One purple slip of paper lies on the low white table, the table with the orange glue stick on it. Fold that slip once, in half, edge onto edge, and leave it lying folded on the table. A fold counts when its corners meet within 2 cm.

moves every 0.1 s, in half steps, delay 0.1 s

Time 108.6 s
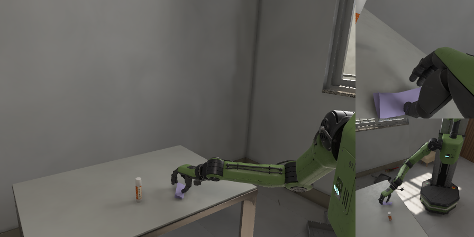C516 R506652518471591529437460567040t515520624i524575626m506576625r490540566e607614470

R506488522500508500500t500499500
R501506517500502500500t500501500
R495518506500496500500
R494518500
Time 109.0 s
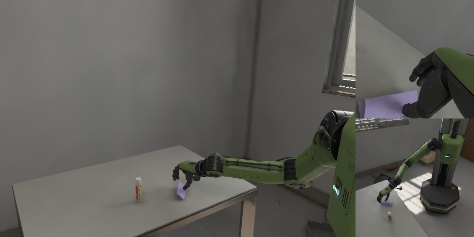C516 R507650522473591530440459569043t515518625i524575626m506576625r490540566e607613472

R496514502500496500500
R499510501
R500506503
R504492504499504499500t501496500
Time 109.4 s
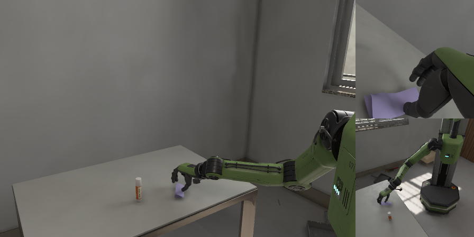C516 R506653522471591530438459567039t514521624i524575626m506576625r490540566e606614471

R507480507500508500500
R508478515500508500500
R508488521500506500500t500499500
R501506517500502500500t500501500
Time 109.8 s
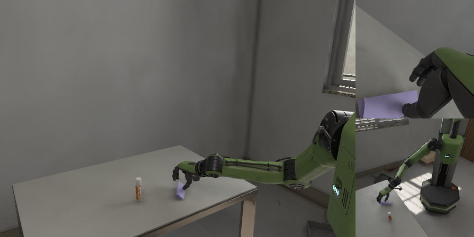C516 R507650523473591530441459570043t515517624i524575626m506576625r490540566e607612472

R493516507500498500500
R493518502500496500500
R497514500500496500500
R500510500
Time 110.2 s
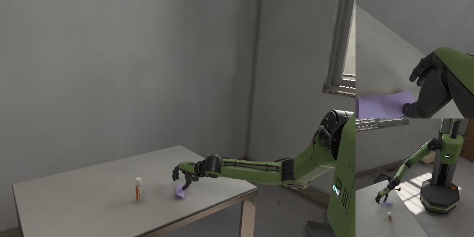C516 R507652525473591530441459570042t515519624i524575626m506576625r490540566e605613471

R501506501
R504492501500504500500t500497501
R507478504500506500500t500496501
R508476515500508500500t500497501
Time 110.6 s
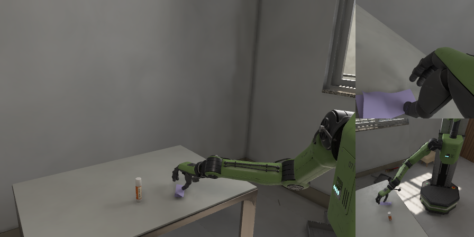C516 R507652525473591530441460570040t515520624i524575626m506576625r490540566e606613471

R506488522500508500500t500499500
R501508517500502500500
R496518507500496500500t500501500
R494520500500494500500
